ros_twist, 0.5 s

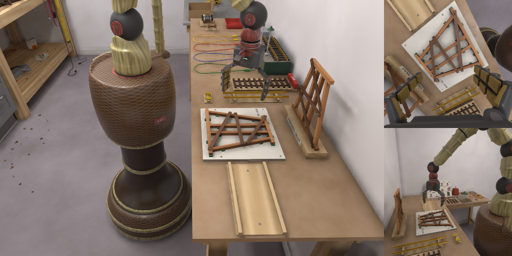R 497 183 164, 1 0 -100, -96 -29 -1, 132. Camera 1008 -526 690, -58 52 -63, 67 74 -1

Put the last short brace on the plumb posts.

finished: true
